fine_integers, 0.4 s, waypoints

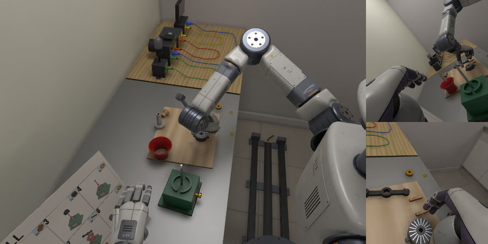R 470 -293 66, 25 -23 -94, -69 -73 0, 63, tips 15 8 125, 23 86 126, 6 86 126, -10 40 66, -21 39 60. L 538 150 204, 10 -57 -82, -15 81 -57, 96, tips 15 12 123, 21 -106 124, 4 -106 125, -13 -107 122, -28 -104 102. Base. Camera 375 408 835, 17 -67 -72, -97 -24 0
47015,-29286,6641,27635,-10983,4832,6322,1503,753,12458,2345,8559,12557,629,8592,12553,-995,4038,6624,-2132,3859,5999,53828,14963,20412,-2640,29322,-9269,9600,1509,1201,12308,2106,-10566,12423,400,-10620,12530,-1251,-10690,12154,-2812,-10438,10221,0,0,0

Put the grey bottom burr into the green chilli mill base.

46914,-29221,3754,27639,-10977,4824,6269,1515,818,12457,2338,8627,12548,625,8603,12552,-999,4053,6623,-2106,3857,6007,53809,14957,20430,-2639,29324,-9267,9600,1509,1201,12308,2106,-10566,12423,400,-10619,12530,-1251,-10690,12154,-2812,-10438,10221,-1,-68,-2
